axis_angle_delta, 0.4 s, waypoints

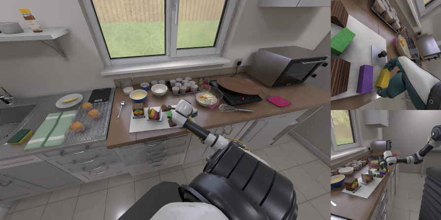R 339 -520 943, -23 -12 -97, 46 -89 0, 58, tips 15 8 125, 24 81 125, 6 81 125, -10 40 64, -21 39 58. Base. Head -40 43. Camera 56 -59 1527, 55 -47 -69, -64 -77 0

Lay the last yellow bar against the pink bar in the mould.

position: 2.0 1.6 3.6; rotation: 0.47 -0.82 0.33 4.5; gripper: 4.1; thumb: 0.0 0.3 0.0; index: 0.0 -0.2 0.0; middle: 0.0 -0.3 0.0; ring: -0.1 0.1 -0.3; little: 0.0 0.1 -0.2
base: 0.0 0.0 0.0
